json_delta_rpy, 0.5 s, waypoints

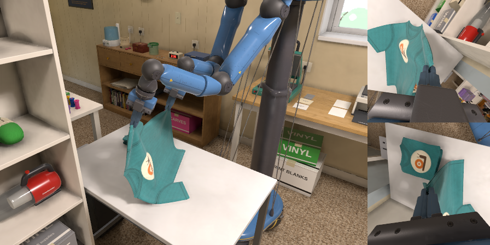R 499 125 260, 33 -14 -94, -86 36 -35, 4. L 665 382 323, 33 -13 -94, 87 -35 35, 4. Base. Camera 673 1328 823, -18 -86 -47, -98 19 2

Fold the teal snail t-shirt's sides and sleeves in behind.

{"right": {"position": {"x": 50.8, "y": 17.1, "z": 33.9}, "rotation": {"roll": -4.5, "pitch": -10.6, "yaw": 14.7}, "grip": 0.00}, "left": {"position": {"x": -28.0, "y": 49.7, "z": 50.5}, "rotation": {"roll": -4.6, "pitch": -10.8, "yaw": 14.2}, "grip": 0.00}}
